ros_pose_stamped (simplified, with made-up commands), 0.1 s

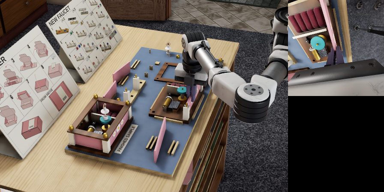R 523 139 80, 0 0 -100, -98 -19 0, 4. Base. Camera -72 1401 1060, 44 -69 -57, -86 -52 -2
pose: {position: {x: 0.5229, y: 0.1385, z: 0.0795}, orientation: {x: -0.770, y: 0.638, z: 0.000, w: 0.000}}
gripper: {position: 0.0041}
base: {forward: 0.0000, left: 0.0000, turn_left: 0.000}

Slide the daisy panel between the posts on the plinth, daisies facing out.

pose: {position: {x: 0.5229, y: 0.1385, z: 0.0735}, orientation: {x: -0.770, y: 0.638, z: 0.000, w: 0.000}}
gripper: {position: 0.0000}
